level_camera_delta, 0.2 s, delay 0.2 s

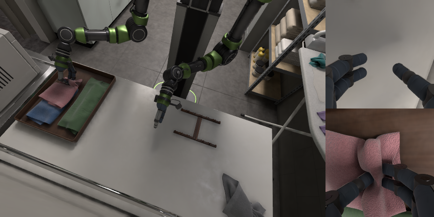R -455 741 563, -8 97 -23, 31 24 92, 8, tips 0 -16 145, 12 9 145, -12 8 146. L 38 701 313, -18 83 -53, -27 -56 -78, 37, tips 0 28 145, 12 -26 146, -12 -26 146. Base. Camera 1628, 8 87 48, 100 -9 0

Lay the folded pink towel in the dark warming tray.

R500504500498500500492t500515494i500488495m500488495 L500500500500500500501t500500500i500500500m500500500 B500500500
